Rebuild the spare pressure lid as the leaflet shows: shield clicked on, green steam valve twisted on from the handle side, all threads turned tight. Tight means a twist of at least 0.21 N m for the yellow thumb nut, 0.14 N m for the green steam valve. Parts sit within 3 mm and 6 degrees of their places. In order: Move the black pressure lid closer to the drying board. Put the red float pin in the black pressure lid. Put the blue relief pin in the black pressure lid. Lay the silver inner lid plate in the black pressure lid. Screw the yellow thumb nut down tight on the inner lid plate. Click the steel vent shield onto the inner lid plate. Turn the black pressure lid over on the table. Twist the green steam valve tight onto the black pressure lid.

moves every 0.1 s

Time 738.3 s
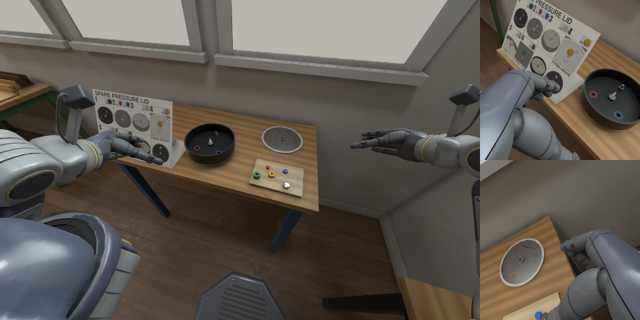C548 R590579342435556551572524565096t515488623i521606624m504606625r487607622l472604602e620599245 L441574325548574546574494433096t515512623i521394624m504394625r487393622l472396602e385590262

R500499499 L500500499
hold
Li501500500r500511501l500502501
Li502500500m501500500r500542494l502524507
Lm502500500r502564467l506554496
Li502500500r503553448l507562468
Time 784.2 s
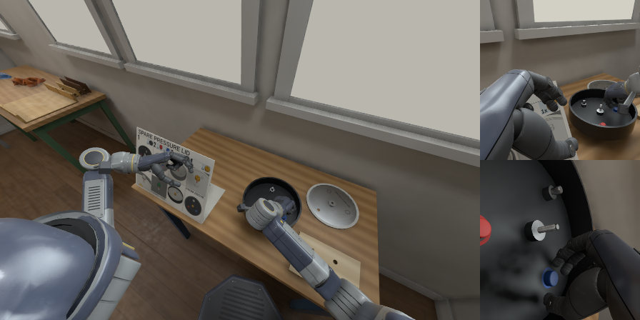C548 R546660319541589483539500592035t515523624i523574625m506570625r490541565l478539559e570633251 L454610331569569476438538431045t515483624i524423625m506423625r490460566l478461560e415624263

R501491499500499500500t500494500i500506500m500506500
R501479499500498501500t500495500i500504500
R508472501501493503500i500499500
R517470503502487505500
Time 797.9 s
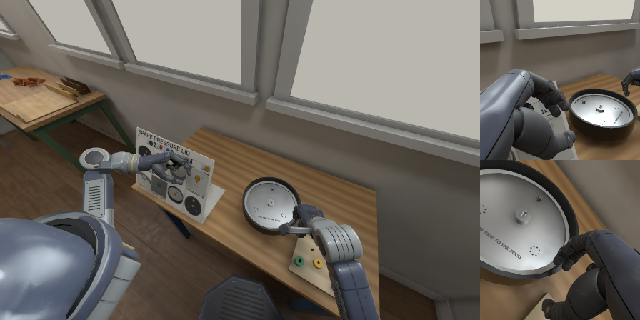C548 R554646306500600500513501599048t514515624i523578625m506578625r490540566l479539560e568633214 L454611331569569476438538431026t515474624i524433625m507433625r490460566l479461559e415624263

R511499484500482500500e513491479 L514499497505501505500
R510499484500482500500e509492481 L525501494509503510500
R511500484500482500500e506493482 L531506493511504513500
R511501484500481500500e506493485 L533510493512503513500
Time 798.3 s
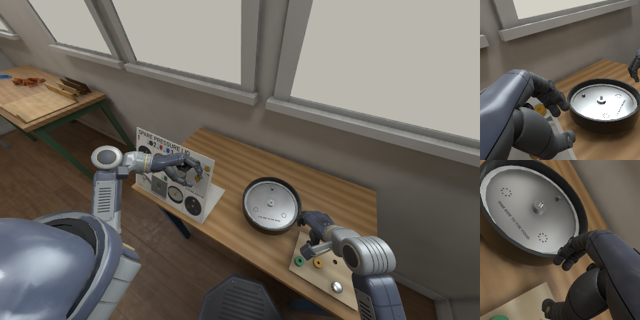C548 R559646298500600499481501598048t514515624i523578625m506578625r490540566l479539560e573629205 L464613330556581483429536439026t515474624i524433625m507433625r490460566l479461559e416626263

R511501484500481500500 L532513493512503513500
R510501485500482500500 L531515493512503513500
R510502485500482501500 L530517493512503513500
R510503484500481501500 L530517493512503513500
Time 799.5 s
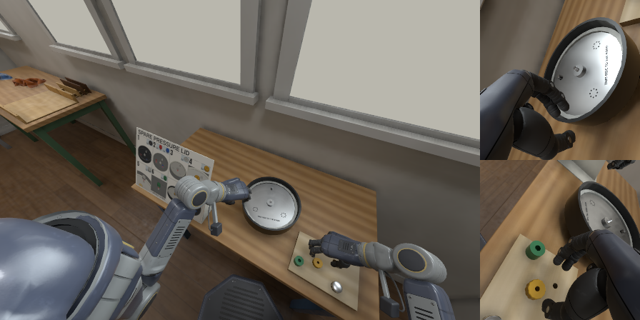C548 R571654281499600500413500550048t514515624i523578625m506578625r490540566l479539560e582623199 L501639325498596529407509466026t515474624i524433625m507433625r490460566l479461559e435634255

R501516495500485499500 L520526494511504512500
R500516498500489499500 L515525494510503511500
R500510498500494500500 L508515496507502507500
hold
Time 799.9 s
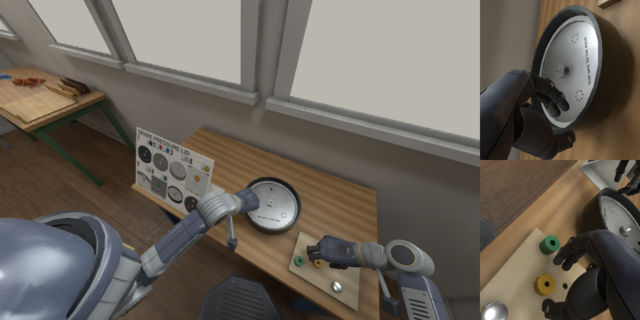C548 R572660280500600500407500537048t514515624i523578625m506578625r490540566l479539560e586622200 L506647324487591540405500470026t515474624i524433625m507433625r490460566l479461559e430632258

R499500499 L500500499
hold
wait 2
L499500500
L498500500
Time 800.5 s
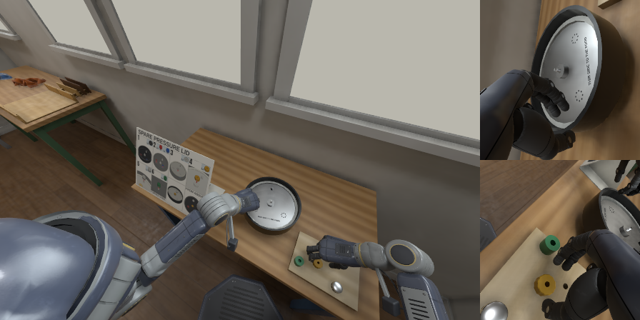C548 R572660280500600500407500538048t514515624i523578625m506578625r490540566l479539560e586622200 L506647324487591540405500470026t515474624i524433625m507433625r490460566l479461559e430632258

hold
hold
hold
R498510500t501503500i500499500m500499500 L499509499500499500500t500495499i500501500m499502499
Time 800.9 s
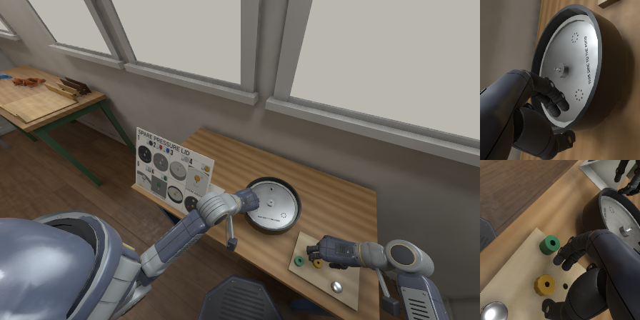C548 R572660280500600500407500538048t514515624i523578625m506578625r490540566l479539560e586622200 L506648324487591540405500470026t515474624i524433625m507433625r490460566l479461559e430632258

R498519500t501513499i500494499m500495499r500500498l500501498 L498517500t501483495i499507498m499508497r500500498l500500499
R498518499t501503500i500499500m500499500r499500500l500501500 L498516500t500495499i500501500m500502500r500501500l501500500
R499512499t501513498i500493499m500493499r500500498l500500498 L499511500t502484495i499507498m500507498r500500498l500500499
Rt500496501i500500501m500500501r500500501l500500501 L499505499t499507503i500499502m500498502r500500501l500500501
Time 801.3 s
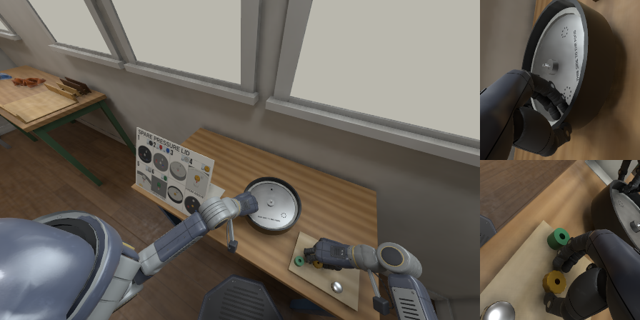C548 R571667280500600500407500538033t516525623i523573625m506573624r490540565l479539559e585622200 L506654324487591540405500469007t516461621i523438624m506439624r490460565l479461559e425630259

R500501499 Lt500496499i499503499m500503499r500499500l500500499
Rm500502501l500500501 Lt499511503i501498501m500497502r500500501l500500501
Lt500507501m500498501
Ri500502500 Lt500507502
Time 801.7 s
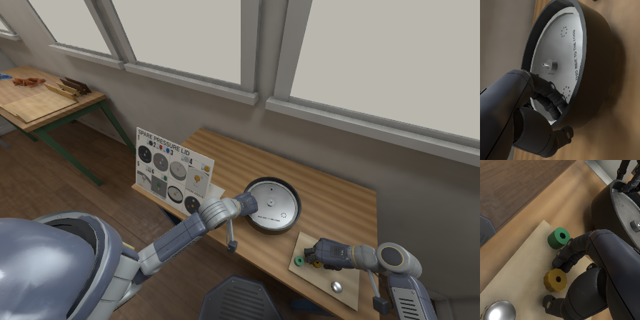C548 R571667281500600500407500538039t515520624i523573625m506574625r490540566l479539559e585622200 L506654324487591540405500469017t515469624i524437625m506437625r490460566l478461559e424630259

hold
Rt500505500i500495500m500492500 Lt500496500i500504500m500505500
Ri500493500m500489500 Lt500494500
Ri500495500m500495500 Lm500505500
Rt500504500i500494500m500495500 Lt500496500i500504500m500505500
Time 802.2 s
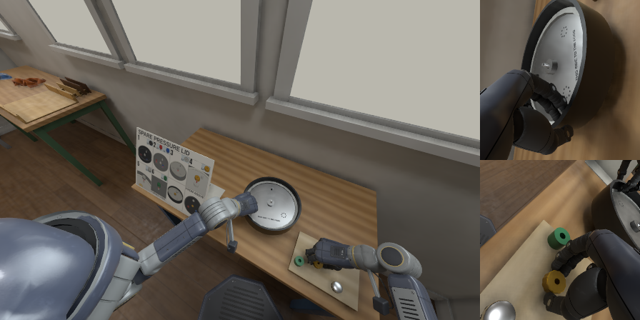C548 R571667280500600500407500538030t515523624i523569626m506567625r490540566l479539559e585622200 L506654324487591540405500469011t515466624i524440625m506441625r490460566l478461560e424630259

Rt500504500m500499500 Lt500496500i500504500m500505500
Rt500505500i500496500m500499500 Lt500496500i500504500m500505500
Rt500507499i500497499m500497499r500500499 Lt500496500i500505500
Rt501514496i499494498m500493497r500500497l500500497 Lt500496500i499500500m500500499
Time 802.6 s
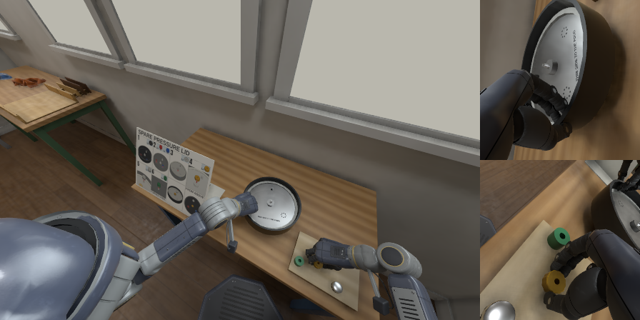C548 R571667280500600500407500538027t515524625i524567626m506566626r490540566l479539559e585622200 L506654324487591540405500469002t515462624i524444625m506445626r490460566l478461560e424630259

Rt501520494i499490497m499490496l501500497 Lt500497499i499501500m500503499
Rr500500497 Lt501490496i498504498m500506497r500500498l501500498
Rt501520494i499489497m499489496r500500497l501501498 Lt502484493i498509496m499510495r500500497
Rl501500498 Lt502482492i498510496m499511494l501500497
R499500499r500500497l500500498 Lr500500497
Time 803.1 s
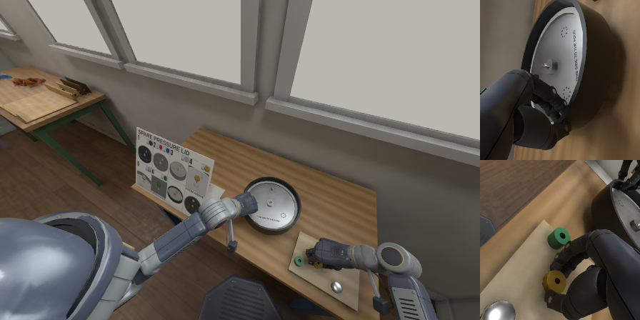C548 R571667280500600500407500538024t515526624i524565625m506564625r490540561l479540555e585622200 L506655324487591540405500469000t515459624i523445625m506447625r490460563l479461557e424630259

Rr500500497l500500498 Lm499510495r500500497l501500498
Re493504502 Ll501499498
Rr500501497l500501498e480511506 Lr500500497l500500498
Re472515510
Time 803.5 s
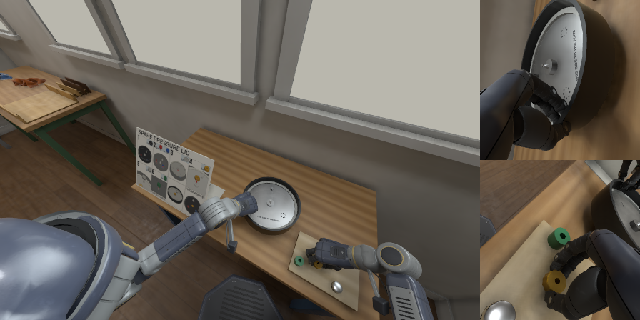C548 R571667280500600500407500538024t515526624i524565625m506564625r490541558l479540553e580625201 L505655324487591540405500469000t515460624i523446625m505447625r490460560l479460555e424630259

Re470515512 Li499508497m500509496r500499497l500500498
Rr499501499l500501498e471513513
Re473511514
Re475509514 Lt501482493r500499498l500499498
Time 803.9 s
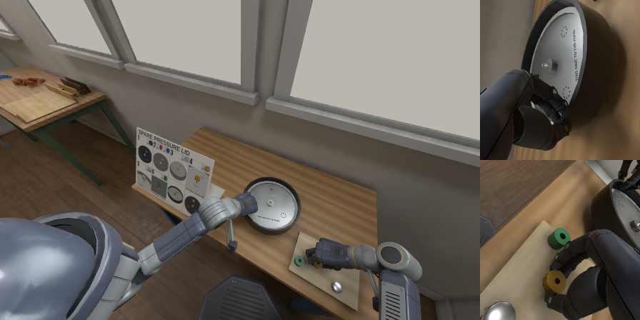C548 R571667280500600500407500538024t515526624i524565625m506564625r490542557l478541551e568631206 L506655324487591540405500469000t515460624i524446625m506447625r490459558l479460553e424630259

Rr500501499e478508514
Re481506513
Re483505513 Lr499499499l500499499
Re485504512
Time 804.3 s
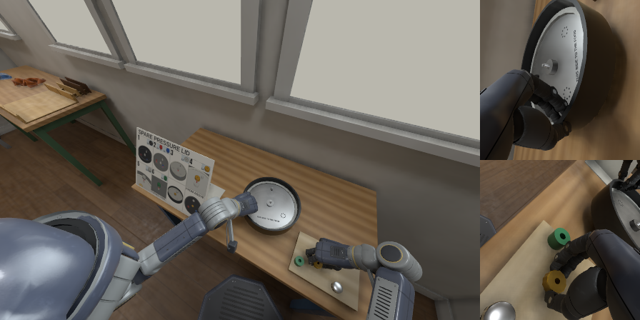C548 R571667280500600500407500538024t515526624i524565625m506564625r490542556l478541551e559633212 L506654324487591540405500469000t515460624i524446625m506447625r490458556l478459551e424630259

Re487503510
Re489502509
R500499500e491502508
R496491505e495502511
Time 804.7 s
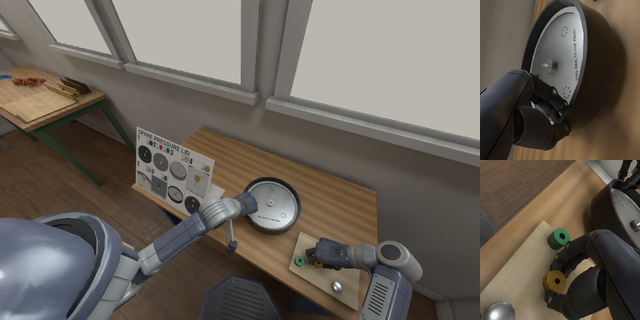C548 R571667281500600500407500538024t515526624i524565625m506564625r490542556l478541551e554634216 L506654324487591540405500469000t515460624i524446625m506447625r490458556l478458551e424630259

R491481513
R485474522
R480471531
R477471536
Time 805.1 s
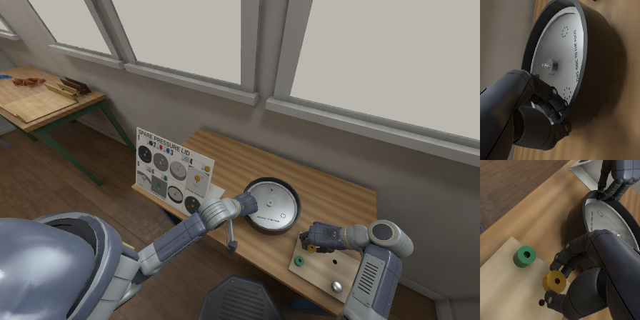C548 R565657290500600500407500538024t515526624i524565625m506564625r490542556l478541551e554636226 L506655324487591540405500469000t515460624i524446625m506447625r490458556l478458551e424630259

R475473537
R479478530500498500500e508500529
R485485522501496500500e515499520
R488488519501495500500e517498518
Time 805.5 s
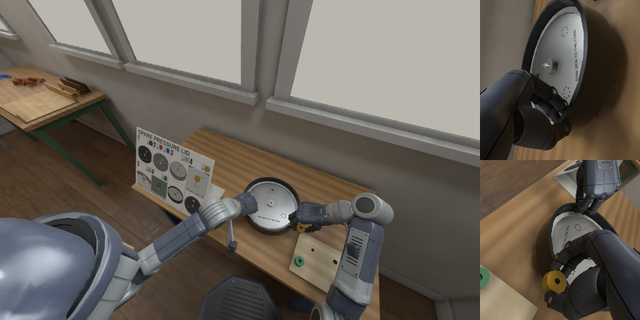C548 R556648304500600500406500535024t515526624i524565625m506564625r490542556l478541551e557636239 L506654324487591540405500469000t515460624i524446625m506447625r490458556l478458551e424630259

R490490514500492501500e518498517
R492493509500489501500i498489497m500490497r500501500e522497513
R494496507501487500500e524496511
R494496507501485500500e526494513
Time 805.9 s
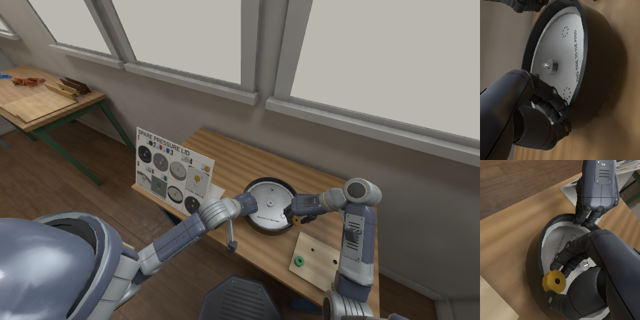C548 R552644310500600500402500517024t515526624i524565625m506564626r490543556l478541551e566635246 L506654324487591540405500469000t515460624i524446625m506447625r490458556l478458551e424630259

R494496507500483500500e527492516
R494496508500482500500e526490519
R493495508500482501500e524488520
R493495509500482501500e523486521
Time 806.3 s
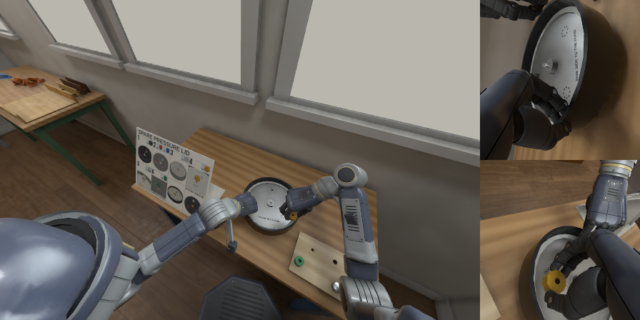C548 R550643313500600500400500493024t515526624i524565625m506564626r490543556l478541551e577630254 L505654324487591540405500469000t515460624i524446625m506447625r490458556l478458551e424630259

R493495509500482500500e524484522
R493495509500482500500e524481523
R493496509501482500500e522479523
R493496509501482501500e520477523
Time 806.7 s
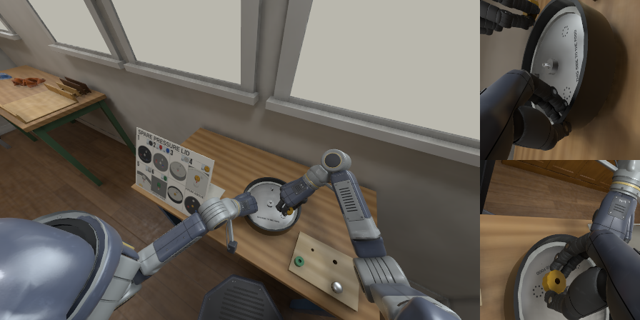C548 R547641317501600500406501466024t515526624i524565625m506564626r490543556l478541551e587622264 L505654324487591540405500469000t515460624i524446625m506447625r490458556l478458551e424630259

R493496508500482501500e518475525
R493496508500482500500e515473526
R493497509500482500500e511472526
R493497509500482500500e508470526
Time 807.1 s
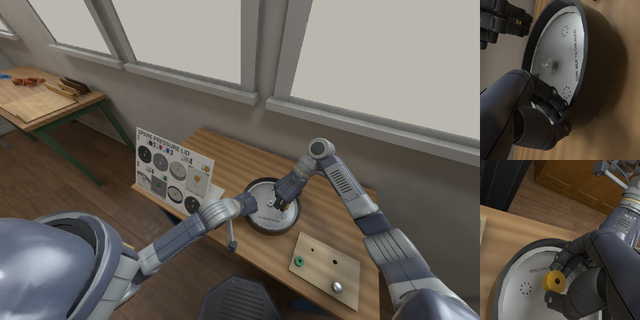C548 R543639321500600500419500441024t515526624i524565625m506564626r490543556l478541551e594610276 L505654324487591540405500469000t515460624i524446625m506447625r490458556l478458551e424630259

R492497509500482501500e505469526
R492497509500482501500e500470526
R493498509501482500500e496470525
R493499509501482500500e493470524
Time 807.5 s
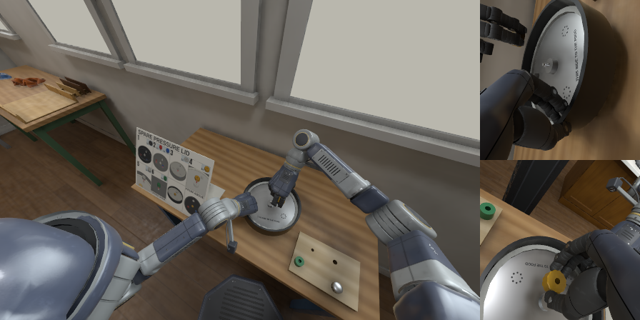C549 R540639326500600500442500419024t515526624i524565625m506564626r490543556l478541551e594597287 L505655324487591540405500469000t515460624i524446625m506447625r490458556l478458551e424630259

R492499509500483500500e489470524
R492500508500483500500e485471524
R493500508500482500500e481476521
R493502508501482500500e477485518
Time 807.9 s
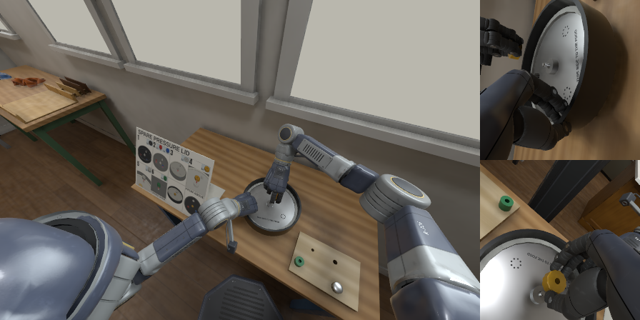C549 R536639331500600500466500406024t515526624i524565625m506564626r490543556l478541551e588584297 L506654324487591540405500469000t515460624i524446625m506447625r490458556l478458551e424630259

R492504507501482500500
R494507505500485500500
R496510503500489500500
R498508501500493500500
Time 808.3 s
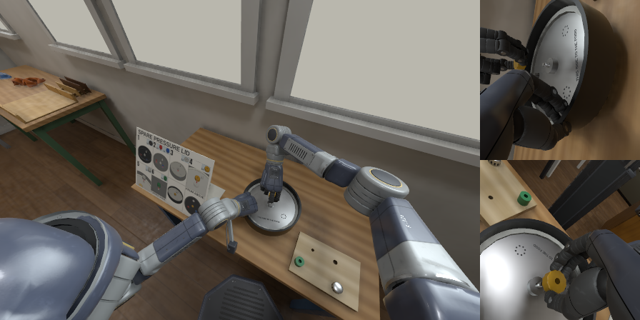C549 R534643333500600500486500401024t515526624i524565625m506564626r490543556l478541551e579583301 L506654324487591540405500469000t515460624i524446625m506447625r490458556l478458551e424630259

R500503499
hold
hold
hold
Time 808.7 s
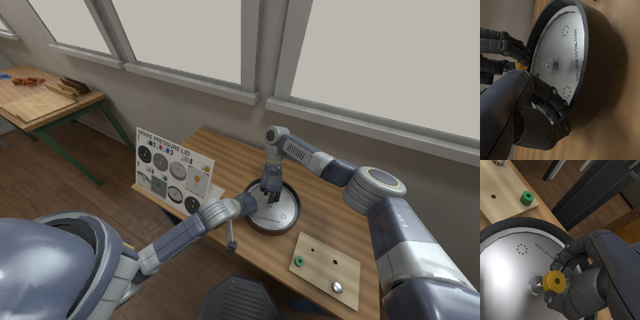C549 R534643333500600500487500401024t515526624i524565625m506564626r490543556l478541551e578583301 L506654324487591540405500469000t515460624i524446625m506447625r490458556l478458551e424630259

hold
Rt503520494i497488496m500490495
R501500498
Lt500481492i498507497r500499500
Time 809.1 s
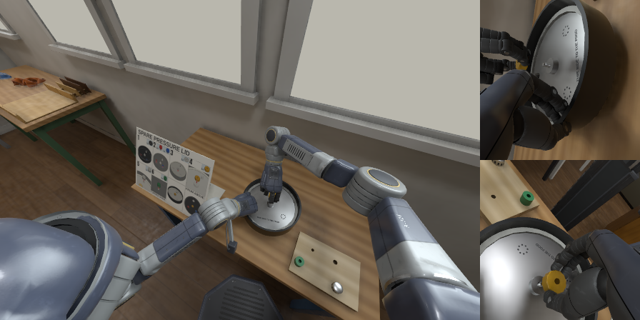C549 R534643333500600500487500401024t517526624i523565625m506564625r490543556l478541551e578583301 L506654324487591540405500469000t515460624i524446625m506447625r490458556l478458551e424630259

hold
Rt500520494i499489497m500492497
hold
R500501498
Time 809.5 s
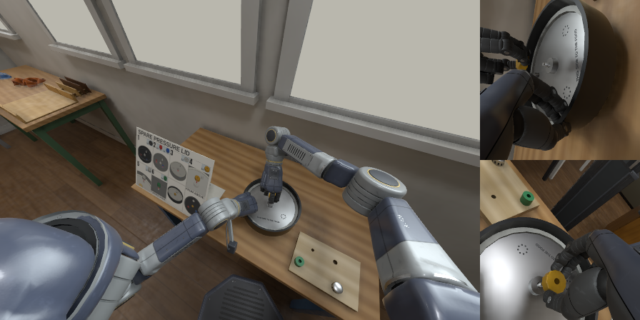C549 R534643333500600500487500401024t517526624i523565625m506564625r490543556l478541551e578583301 L506654324487591540405500469000t515460624i523446625m506447625r490457556l478458551e424630259

R500504496
R500508495
R500511496t499520494
R501512497
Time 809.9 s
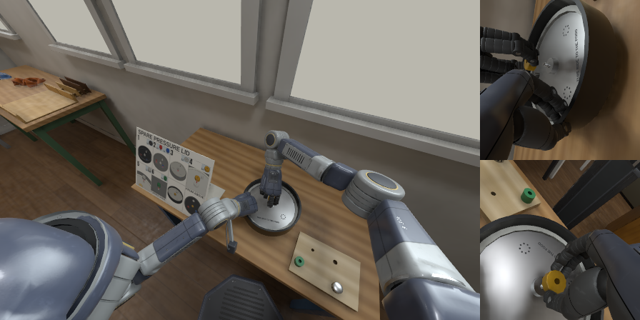C549 R534647332500600500487500401024t517526624i523565625m506564625r490543556l478541551e579585300 L506654324487591540405500469000t515460624i523446625m506447625r490457556l478458551e424630259

R501510498
R500507499
R500506499501500500500
R500507499
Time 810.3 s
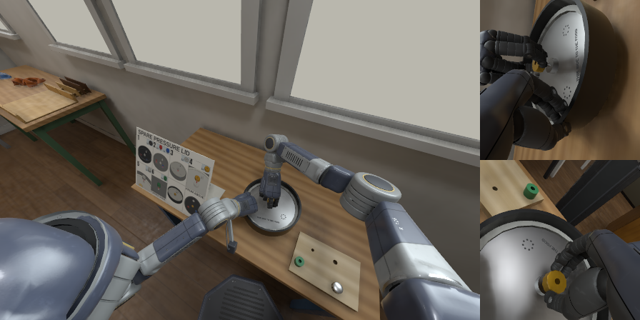C549 R534651332500600500487500401024t515526624i523565625m506564625r490543556l478541551e578587300 L506654324487591540405500469000t515460624i523446625m506447625r490457556l478458551e424630259

R501507499
R501508498
hold
hold
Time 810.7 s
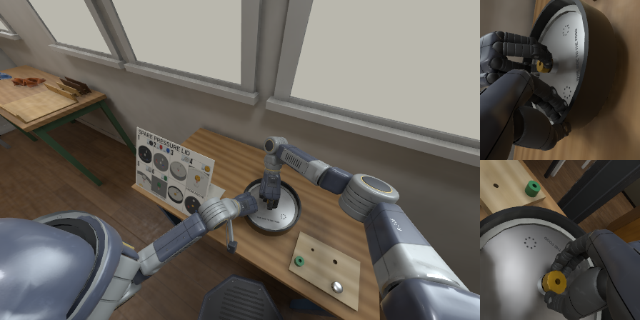C548 R534653332500600500487500401024t515526624i523565625m506564625r490543556l478541551e577588300 L506655324487591540405500469000t515460624i523446625m506447625r490457556l478458551e424630259

hold
hold
R500499499500506500500
R500499499500514500500e508501497
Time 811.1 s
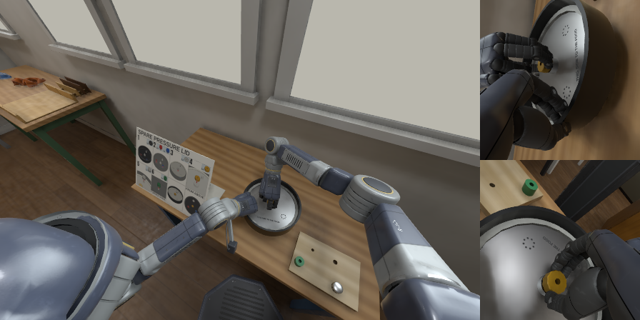C549 R534653332500600500481500402024t515526624i523565625m506564625r490543556l478541551e578588299 L506654324487591540405500469000t515460624i523446625m506447625r490457556l478458551e424630259

R500500499500529500500
R500500499501543500500
R501500499501550501500e539517472
R501500499500551501500
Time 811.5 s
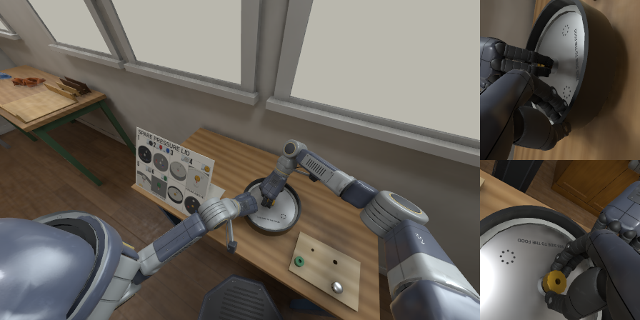C549 R534653332500600501432501427024t515526624i523565625m506564625r490543556l478541551e591593291 L505655324487591540405500469000t515460624i523446625m506447625r490457556l478458551e424630259

R501500499500550500500
R501500499500550500500e529520460
R500500499500551500500
R500500499500551500500
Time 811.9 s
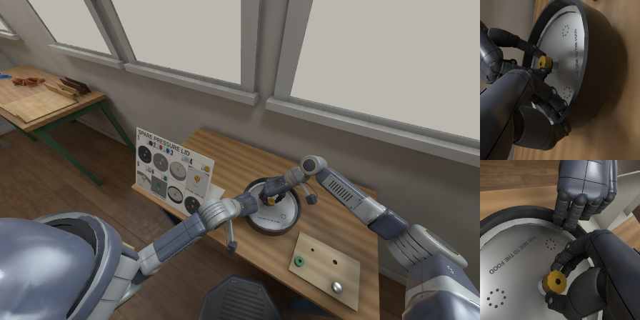C548 R534653332501600500400501495024t514526624i523565625m506565625r490543556l478541551e604602274 L506655324487591540405500469000t515460624i523446625m506447625r490457556l478458551e424630259

R500500499500549500500e514515464
R500500498500548500500
R500500498500547500500
R500500499500547500500
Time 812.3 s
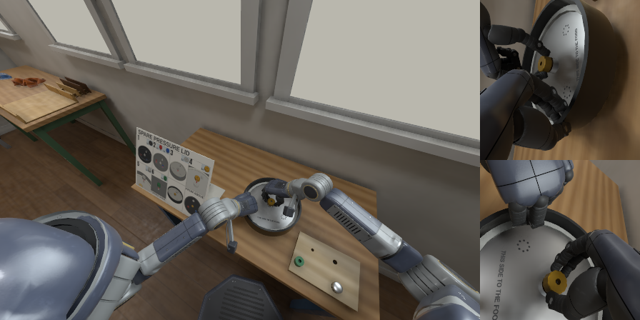C548 R534653332500600500429500570024t513526624i523565625m506565625r490543556l478541551e607610260 L505655324487591540405500469000t515460624i523446625m506447625r490457556l478458551e424630259

R500500499500548500500
R500500499500549500500
R499499499499551500500
R500499499499551499500t504520494m500490496e460520511
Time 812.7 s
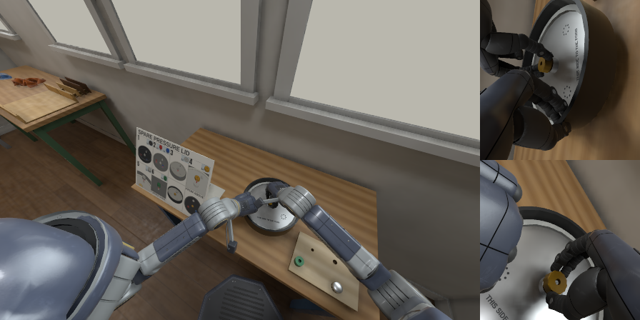C548 R534653332499600499496500600024t513526624i523565625m506565625r490543556l478541551e594623254 L505654324487591540405500469000t515460624i523446625m506447625r490457556l478458551e424630259

R500500499500551499500
R500500499500551499500e464504530 Li499506497
R500500498499551499500
R500499498499551499500
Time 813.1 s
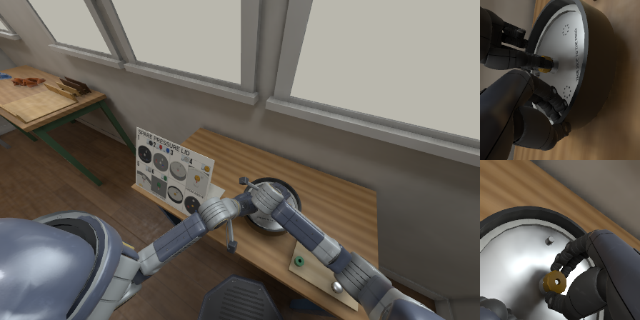C548 R534653332499600500567501574024t514526624i523565625m506565625r490543556l478541551e578626265 L505654324487591540405500469000t514460624i523446624m506447625r490457556l478458551e424630259

R499499498499539499500
R499499498499522499500
R499498499499512500500e486499506
R498498499499509500500e479505497
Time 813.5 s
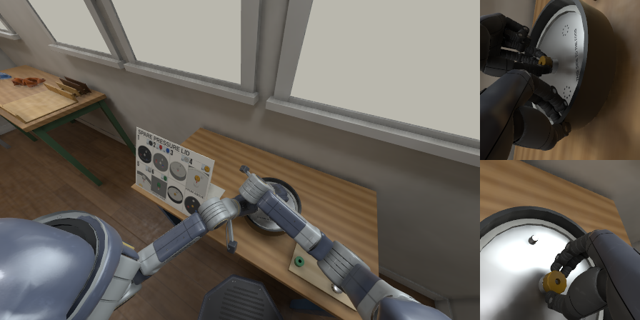C549 R534653332499600500587501550024t514526624i523565626m506565625r490543556l478541551e569625271 L505654324487591540405500469000t514460624i523446624m506447625r490457556l478458551e424630259

R497497499500509500500e467511488
R499498498500509500500e462512483
R500499497499509499500e467507487
R500499497499509499500e473502493
